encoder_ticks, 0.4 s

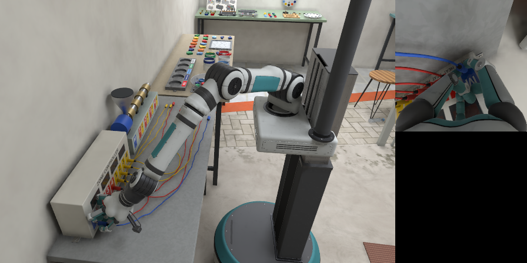R joints -45 66 69 115 -27 -85, 689 474 46, 65 5 -76, 76 6 65, 38, tips 0 28 100, 19 -6 148, 16 22 107, -17 21 107, -6 -3 142. Torso joints 736. Base. Camera 290 1096 872, 9 -82 -56, -99 -11 0
1541,2794,2830,3356,1735,1077,38,0,28,100,19,-6,148,16,22,107,-17,21,107,-6,-3,142,736,0,0,2048

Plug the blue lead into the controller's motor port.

1544,2798,2821,3361,1735,1070,38,0,28,100,29,-11,146,16,21,108,-16,22,108,-19,-7,142,736,0,0,2048
